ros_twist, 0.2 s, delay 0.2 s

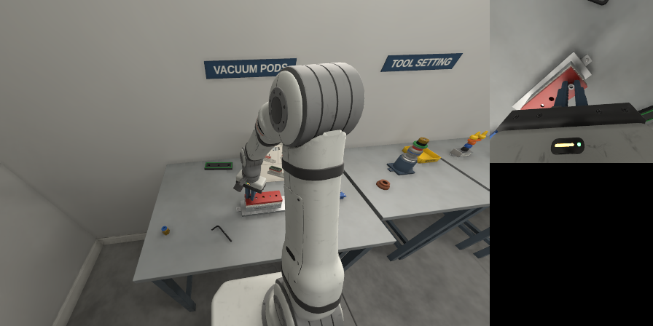R 455 48 89, 0 0 -100, 58 81 0, 12. Base. Camera 6 138 691, 74 -11 -67, -15 -99 0

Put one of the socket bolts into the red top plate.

twist: {linear: {x: 0.005, y: -0.001, z: 0.000}, angular: {x: 0.00, y: -0.01, z: -1.46}}
gripper: {position: 0.000}
cmd_vel: {linear: {x: 0.000, y: 0.000}, angular: {z: 0.00}}
